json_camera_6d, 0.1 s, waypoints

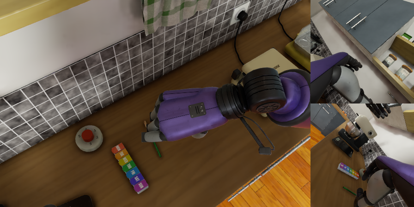R 31 104 805, -28 32 90, -94 9 -33, 21, tips 29 49 195, 29 116 198, 11 76 130, -17 70 115, -37 69 104. L -251 161 339, -5 -89 46, 98 4 19, 168, tips 26 19 216, 37 -182 218, 7 -183 219, -22 -184 213, -49 -181 180. Camera 857, -1 -52 -86
{"right": {"position": [0.031, 0.104, 0.805], "rotation": [0.185, 0.943, -0.276, -0.941, 0.089, -0.328], "gripper": 0.021, "thumb": [0.029, 0.049, 0.195], "index": [0.029, 0.116, 0.198], "middle": [0.011, 0.076, 0.130], "ring": [-0.017, 0.070, 0.115], "little": [-0.037, 0.069, 0.104]}, "left": {"position": [-0.251, 0.161, 0.339], "rotation": [0.192, -0.460, -0.867, 0.980, 0.044, 0.194], "gripper": 0.168, "thumb": [0.026, 0.019, 0.216], "index": [0.037, -0.182, 0.218], "middle": [0.007, -0.183, 0.219], "ring": [-0.022, -0.184, 0.213], "little": [-0.049, -0.181, 0.180]}}

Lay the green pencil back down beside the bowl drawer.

{"done": true}
